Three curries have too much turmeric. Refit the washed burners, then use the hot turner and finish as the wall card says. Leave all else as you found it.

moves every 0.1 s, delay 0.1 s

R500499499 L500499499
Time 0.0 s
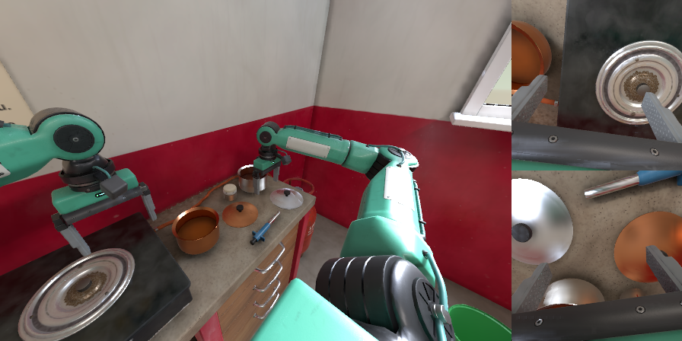C529 R511599392500600501434500425110e597557358 L428574313500600499434499425110e378531236 E452529

E508501
E529504
E560509
E593513
L500499498 E621517
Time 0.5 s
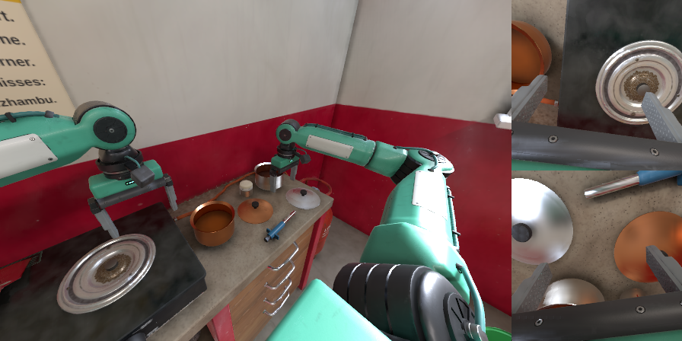C531 R544599387500600501420500440110e621556336 L447573326500600499420499440110e382531261 E464531

E642520
E653522
E653522
E642521
E621518
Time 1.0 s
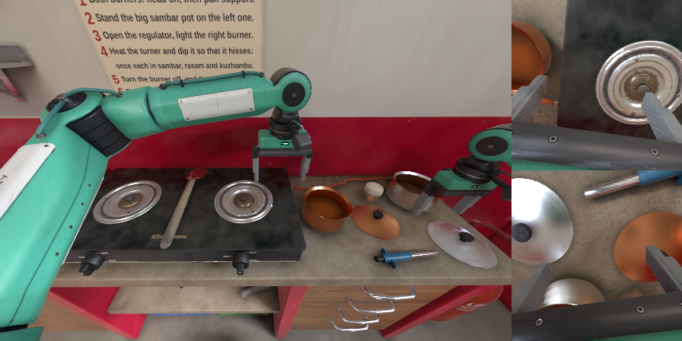C537 R644596311500600500401500514110e662554221 L532571336499600500401499514110e440528336 E508537

E591513
E555508
hold
hold
hold
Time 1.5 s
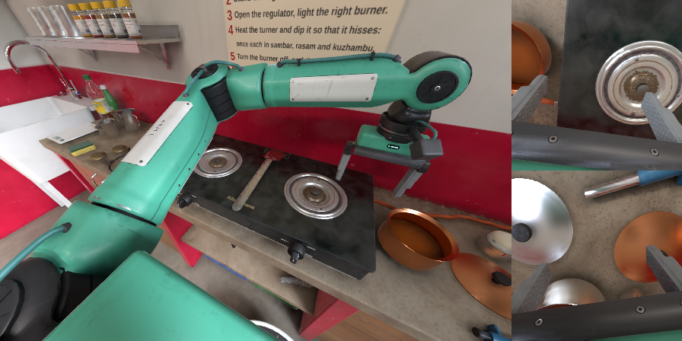C540 R662595262500600500410500544110e652553171 L564570321499600500410499544110e477527350 E527540

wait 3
R498498499
R498494499e500495501 L499496500e501497500
R499488500e500488501 L499488500e501490500
R499480500e501481502 L498480499e501483500
R499474499e501477502 L498474499e501478499
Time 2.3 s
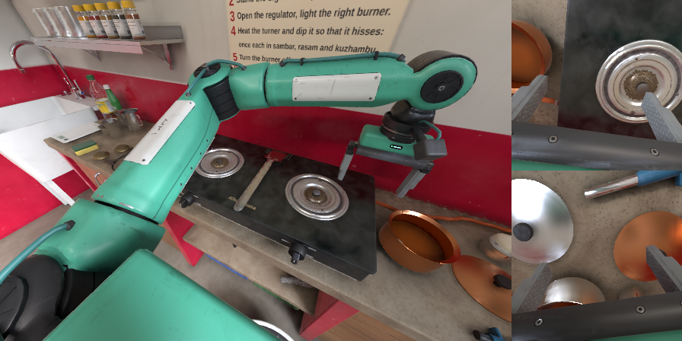C540 R662595262500600500410500545110e651552170 L565570321499600500411499545110e478526350 E527540

R498473499e501477502 L498474499e501478499
R499476500e501478502 L499477499e502480500
R499478500e501477502 L499478500e502480500
R499477500e500477501 L499477500e501479500
R498477500e500478501 L498478499e501479500
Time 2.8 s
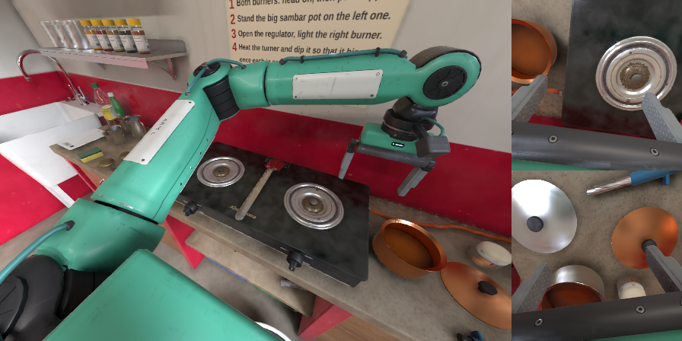C540 R662594262500600500410500545110e651551170 L565568321499600500411499545110e478525350 E527540

R498480499e500478501 L498480499e501481500
R499485499e500480501 L499485500e501484501
Re500488500 L499493500
hold
hold
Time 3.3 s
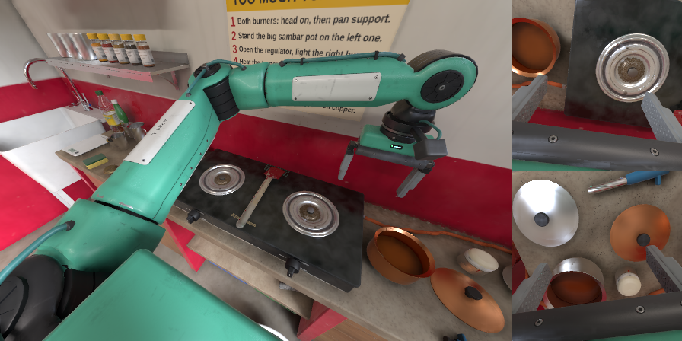C540 R662596262500600500410500544110e651553170 L565570321499600500411499545110e478528350 E527540

hold
hold
B500501500
B499507500
B498519500
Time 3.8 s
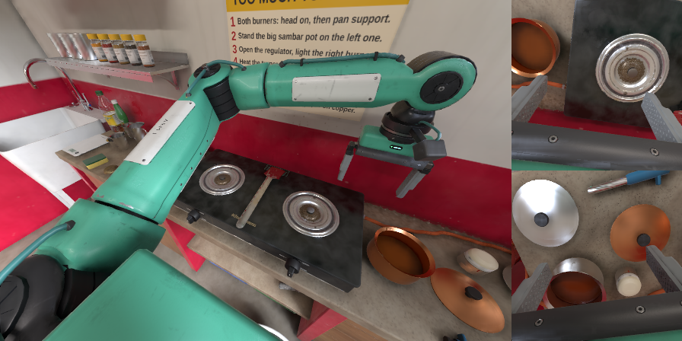C540 R662596262500600501410500545110e651553170 L564570321499600500411499545110e477527350 E527540

B496533500
B495545500
R495496501 B494554500
B493560500
B493562500
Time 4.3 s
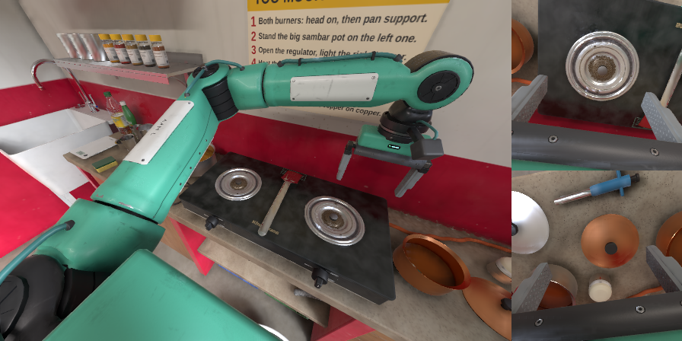C540 R662595262501600500410500544110e654553169 L564570321499600500410499545110e480527349 E527540

B493560500
B494555501
B495547501
B496536500
B497522500
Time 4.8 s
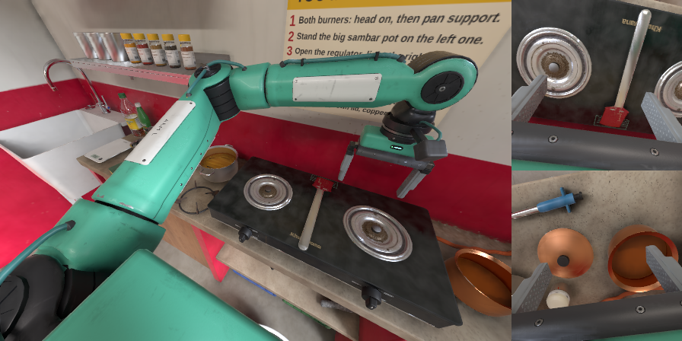C540 R663595261501600500410501545110e653553169 L565570321500600500411500545110e479527349 E527540

B499509500
hold
hold
hold
hold
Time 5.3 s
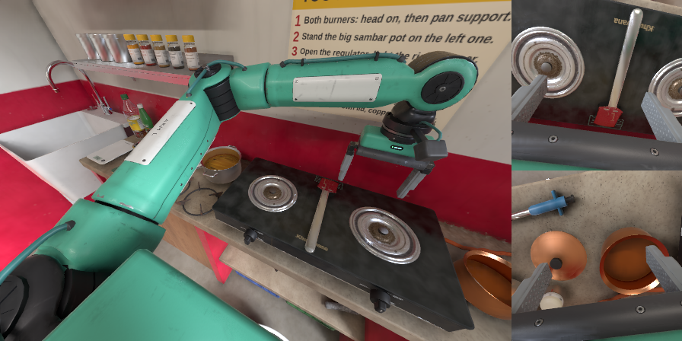C540 R662596262500600500410500545110e651553170 L565570321499600500411499545110e477527350 E527540

hold
hold
hold
L489502504
L477504509
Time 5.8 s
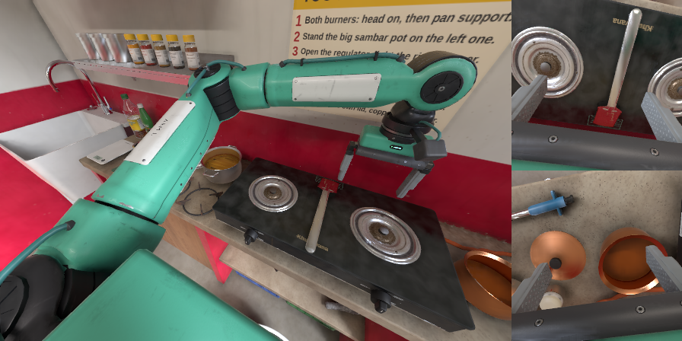C540 R662595262500600500410500545110e651553170 L563570322499600500411499545110e476528351 E527540

L464507516500499500500
L456509520500499500496
L452511522500499500500e452510512
L451511522500499500500e450509509
L450511522500499500500
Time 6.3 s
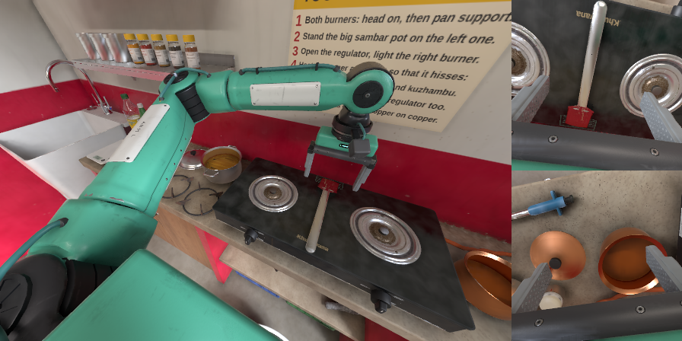C540 R662595262500600500410500544110e651553170 L541576332500600500410500543106e453532357 E527540

L451510522500498500497
L451511522
L451511522
L451511522500499501500e449512494
L451510523500498501497e450512491
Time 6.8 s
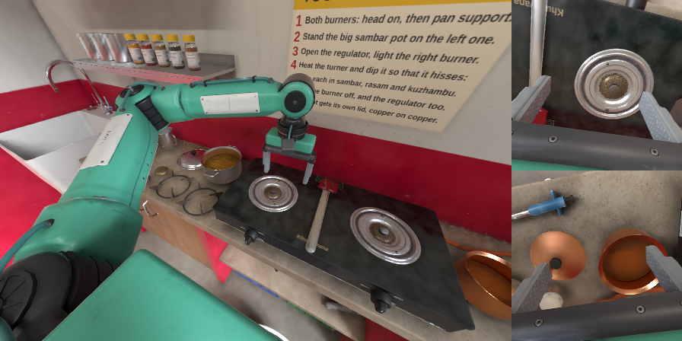C540 R663595262500600500410500545110e652553170 L516582344500600500409500541103e425540356 E527540

L451510523e450512488
L450511522500499500500
L450512522
L451512522501499500497
L451511523
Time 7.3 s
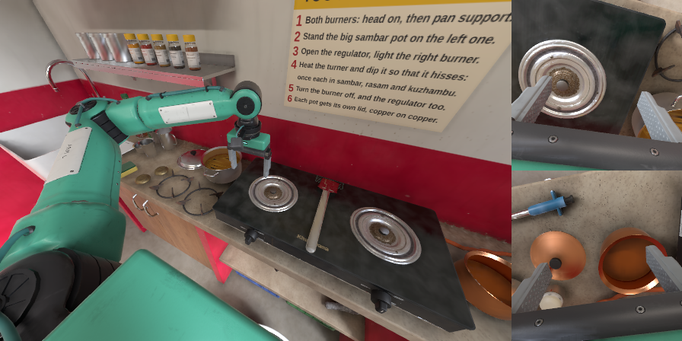C540 R663595262500600500410500545110e652553170 L490589356500600500408500539097e398548348 E527540

L451510523500499501500
L451511522500498501500e464510476
L451511522500498500497e466506474
L451511522
L451511522501499500500
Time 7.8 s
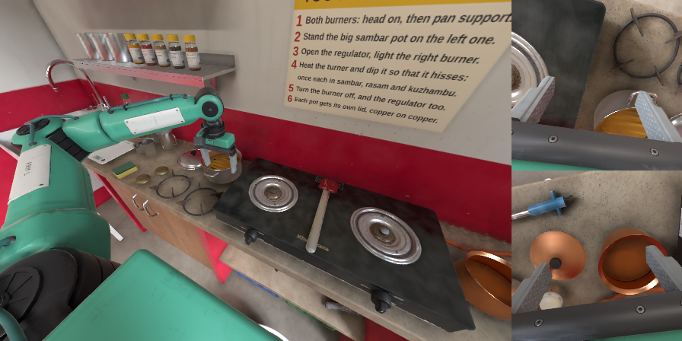C540 R663595262500600500410500545110e652553170 L466594367500600499407500537094e382552337 E527540

L452511522
L452511523500499501496
L451511523500498501500
L451511522
L452511522501499500500
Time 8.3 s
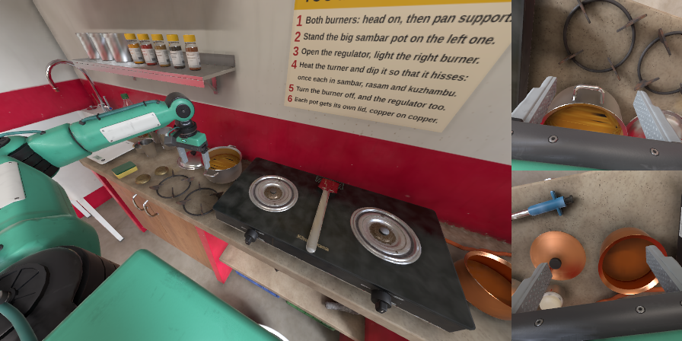C540 R663595262500600500410500545110e652553170 L438602380500600500406500535090e367557321 E527540

L452511522501499500497
L451512522
L452511522500499500500
L451512522500498501500
L452512522
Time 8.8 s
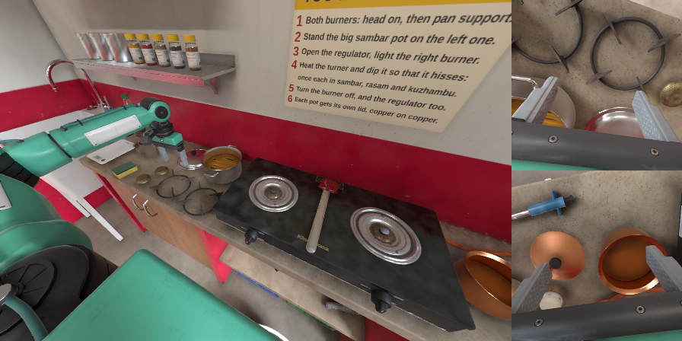C540 R663595262500600500410500545110e652553170 L412608392500600499406500533087e362559314 E527540

L452513522501499500500
L452513522501499500500
L453514521
L454514521500498501500
L455515521
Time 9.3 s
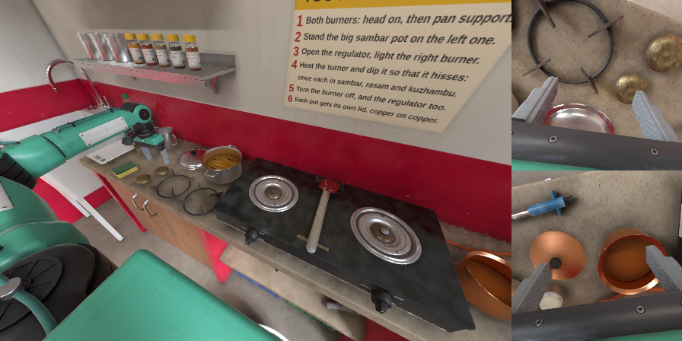C540 R663595262501600500410500545110e652553170 L386616404500600499405500531087e362560314 E527540

L458514520501499500500
Re499499501 L467511515e507498511
L478506510
L490501505
L498500501
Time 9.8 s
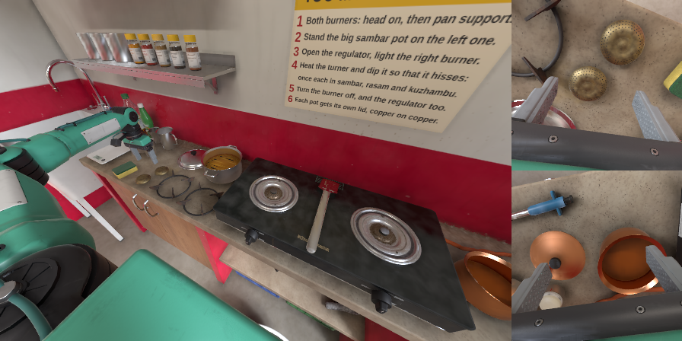C540 R663595262501600500410500545110e652553170 L371622411501600500405501530087e365560318 E527540

hold
hold
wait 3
L500498498
hold
hold
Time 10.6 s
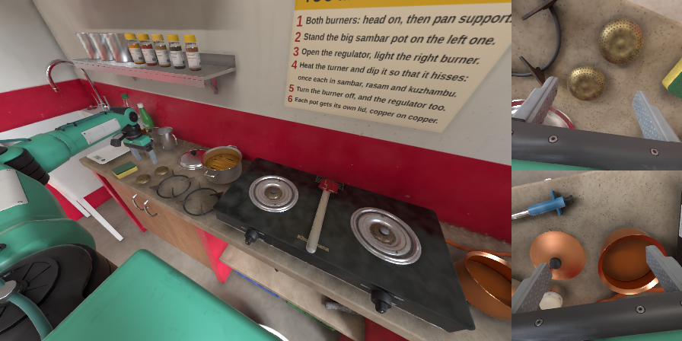C540 R663595262501600500410500545110e652553170 L371621411500600500405500530087e365560318 E527540

hold
L504507504
L508517510
L512528516
L514535518
L511535513
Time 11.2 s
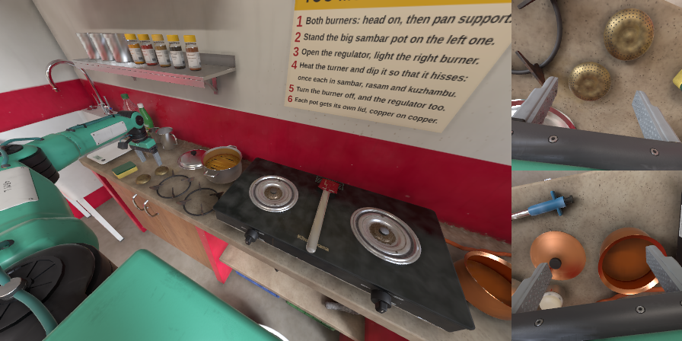C540 R663595262501600500410500545110e652553170 L374630416500600500405500530087e371562326 E527540

L505530506
L502523501
L501518499
L500510499
hold
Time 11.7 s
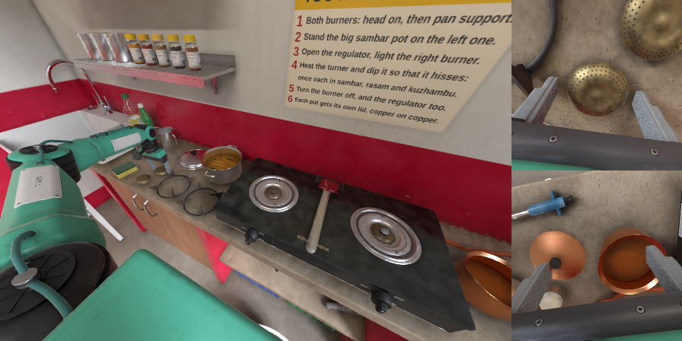C540 R663595262501600500410500545110e652553170 L377644419500600500405500530087e374565329 E527540

hold
L500498499500499500460
L500498499500499500460
L500499499500500500460
L500499499500501500490
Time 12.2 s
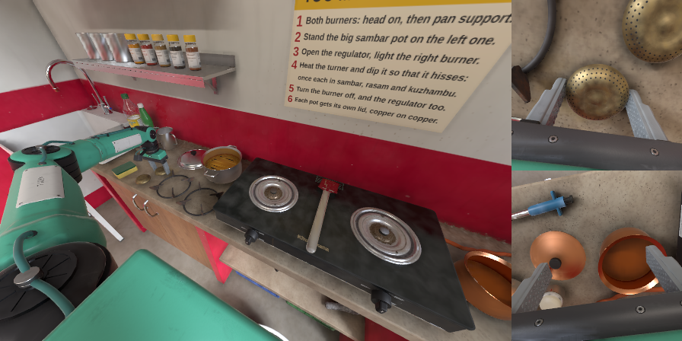C540 R663595262501600500410500545110e652553170 L377645419500600500404500529067e374566329 E527540

L500499499500500500490
L500499499500500500490
hold
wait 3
L500488499
L501475499
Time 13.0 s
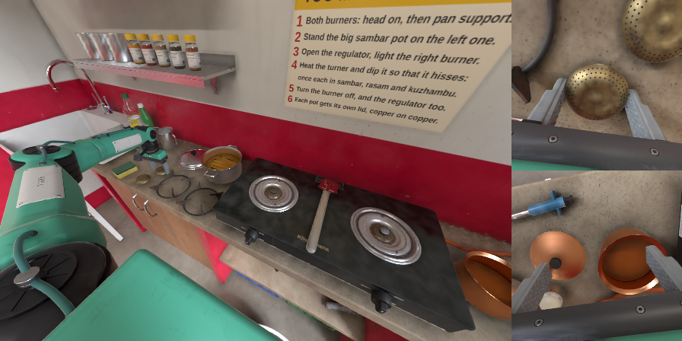C540 R663595262501600500410500545110e652553170 L377644419500600500405500530067e374565329 E527540

L503460496
L508451491e490486490
L518452483
L527459476
L533466471500500500500
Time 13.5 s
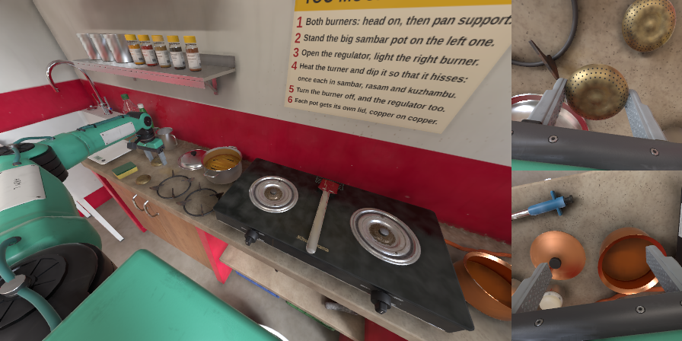C540 R663596262501600500410500544110e652553170 L382624414500600500405500530067e367560321 E527540

L536469469
L539474468
L542477469499501499500
L545482470499503499500
L547486471500503500500
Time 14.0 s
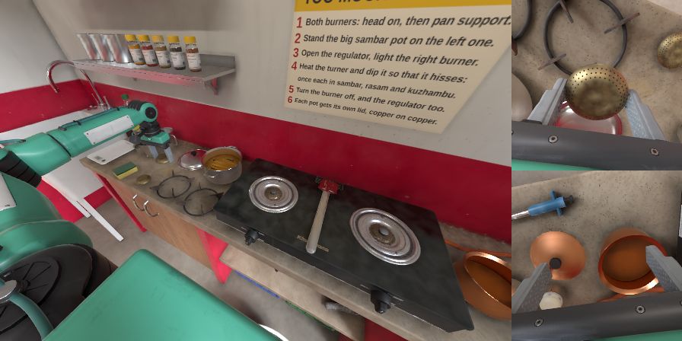C540 R663596262501600500410500545110e652553170 L403610399500600500405500531067e363559315 E527540

L548491473500504500500
L550494474499504499500
L552497475499504499500
L552498476499505499500
Re499499501 L551499476499505500500e514496519
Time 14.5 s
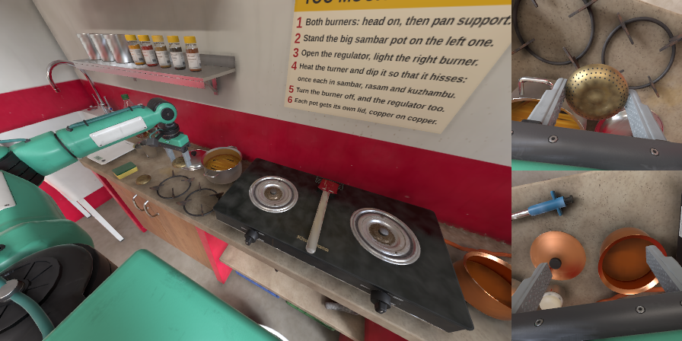C540 R663596262501600500410500545110e652553170 L429607385500600501407499538067e366559319 E527540

L551499476500505500500e516495520
L551497476500505499500e518496522
L551498475499505499500e521496524
L551498476500505499500e525494526
L551498476500505500500
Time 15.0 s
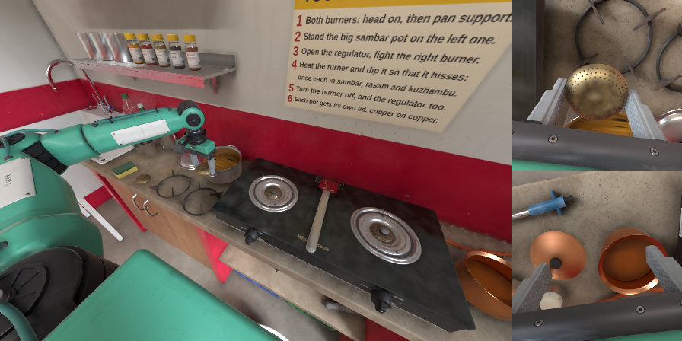C540 R663595262501600500410500545110e652552170 L456606373500600500411500546067e376556331 E527540

L550498476500505500500
L550498476499505499500
L550498476499505499500
L550498476500505499500e542493527
R499499499 L550498476500505499500
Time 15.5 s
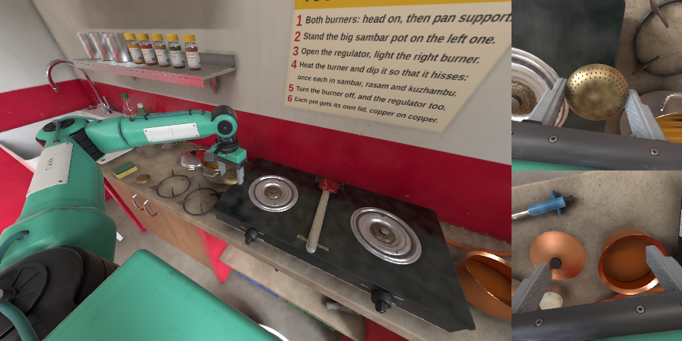C540 R663595262501600500410500545110e652552170 L483605361500600500416500554067e395553346 E527540

L549498476500505500500
L549498476500504500500
L549498476500504499500
L550498476500505499500e554494516
L549498477500505499500e554494513
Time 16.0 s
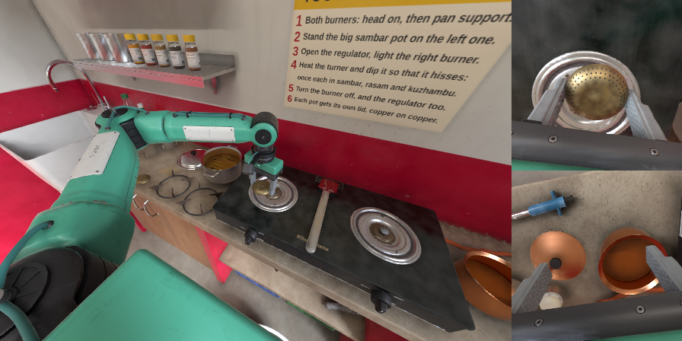C540 R663595262500600500410500545110e652553170 L510605349500600500421500561067e421551357 E527540

L549497476500505499500e554497510
L549498476500505499500e557497506
L549498476500505500500e557497503
L549497477500505500500e556498500
L549497477500505499500e554499497
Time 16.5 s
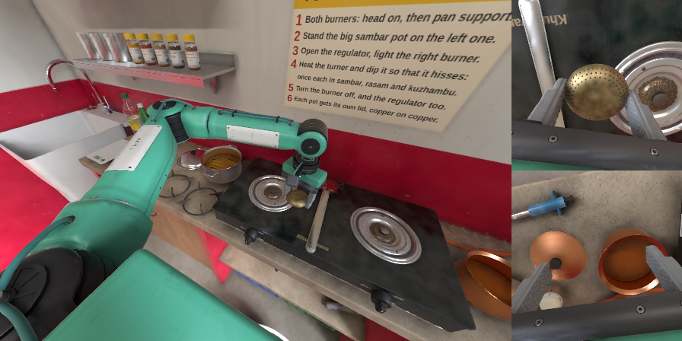C540 R663595262500600500410500545110e651552170 L538604336499600500427499568067e451548360 E527540

L548498477500504499500e554498493
L549498476500504499500
L549498477500505499500
L549497477500505499500
L548497477500505499500
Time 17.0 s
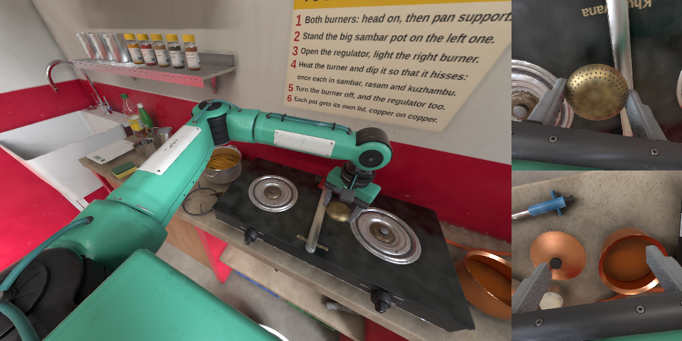C540 R662595262500600500410500545110e651552170 L565603324500600500433500574067e480548354 E527540

L547498477500505499500e549498478
L544499479500504499500
L534498484501503499500
L522498490501502499500
L510498496
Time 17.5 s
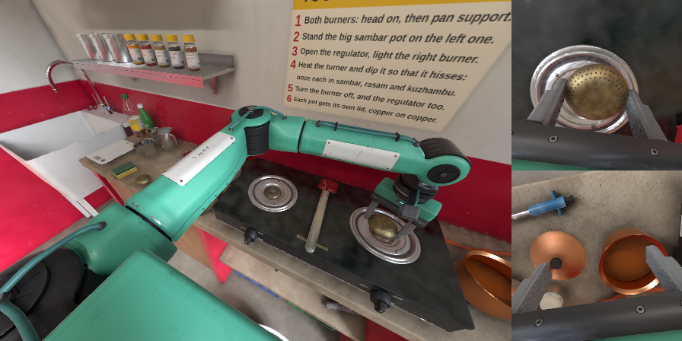C540 R662595262500600500410500545110e651552170 L587603314500600500438500579067e500548344 E527540

L502498499
hold
hold
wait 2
L498499500
L497499501
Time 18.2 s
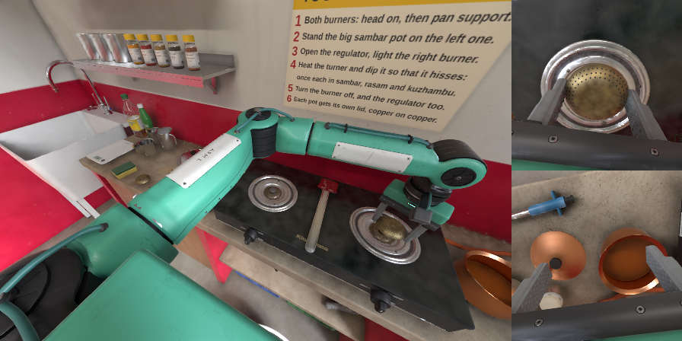C540 R662595262500600500410500544110e651552170 L589603314500600500439500579067e501548344 E527540

hold
hold
hold
L504504504
L510511509
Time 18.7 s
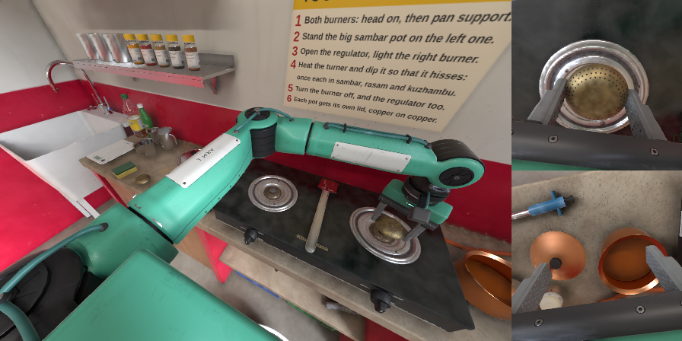C540 R662595262500600500410500544110e651552170 L589603314500600500439500579067e501549344 E527540

L516519515
L519523518
L515523514
L509520508
L503515503
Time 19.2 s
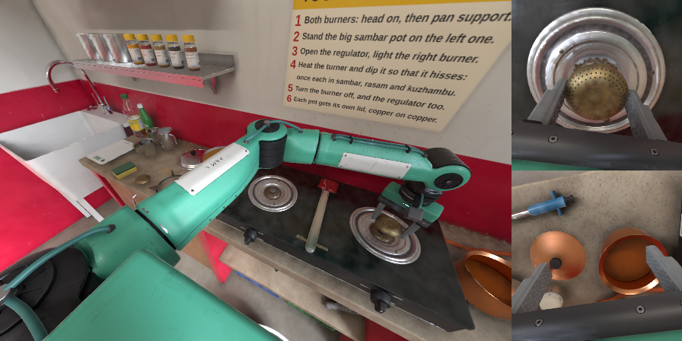C540 R662595262500600500410500545110e651552170 L597614321500600500439500579067e506555341 E527540

L500511501e502504498
L499509500
L499508499
L498505499
hold
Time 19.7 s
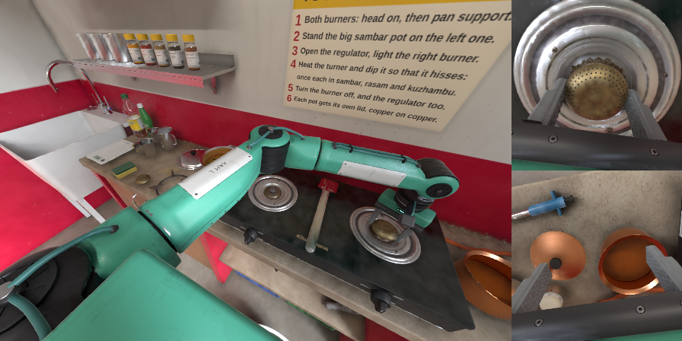C540 R662595262500600500410500545110e651552170 L598621322500600500439500579067e507558340 E527540

hold
hold
L499501500500500500518
hold
hold
hold
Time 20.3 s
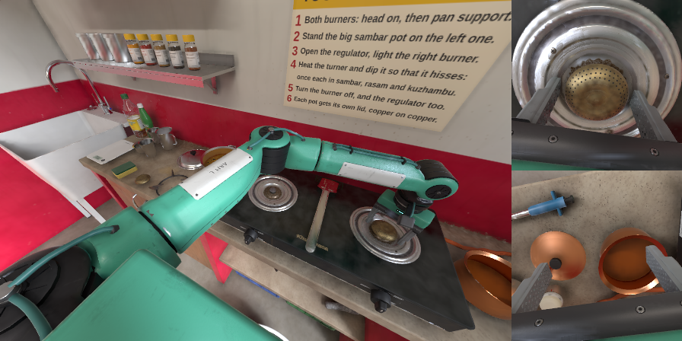C540 R662595262500600500410500545110e651552170 L598621322500600500439500579085e507559340 E527540

hold
hold
L498488499
L498475500
L494461501
L487456503
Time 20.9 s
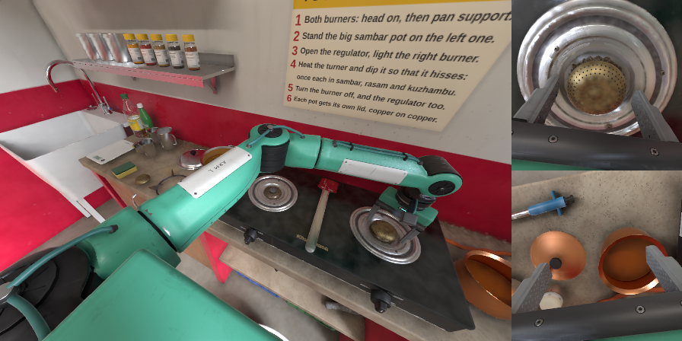C540 R662595262500600500410500545110e651552170 L598614322500600500439500579085e506554341 E527540

L471466508500498500500e476481515
L456482512499497500500e463488523
L448494515499496500500e456494525
L446499515500496500500
L446501515500496501500
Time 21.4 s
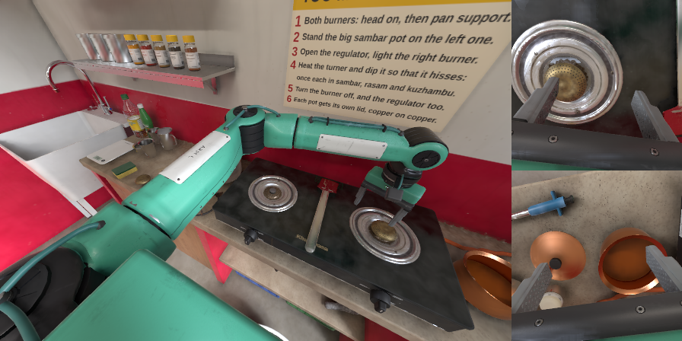C540 R662595262500600500410500544110e651552170 L579603328501600500435501576085e486548352 E527540

L446501515500496501500
L445502516500496501500
L445502516499496500500e449501512
L445503515499496500500
L445502515500496501500
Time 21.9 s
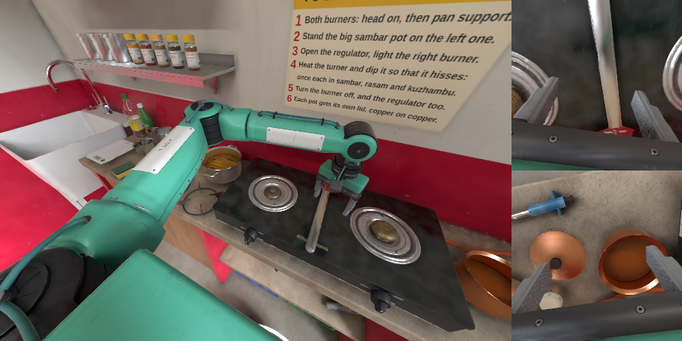C540 R662595262500600500410500544110e651552170 L551604336501600500430501571085e457549360 E527540

L445502515500496501500
L445502515500496501500
L445502515500496501500e446501496
L446502515500497500500e444502493
Re501499502 L446501515500497500500e445503489
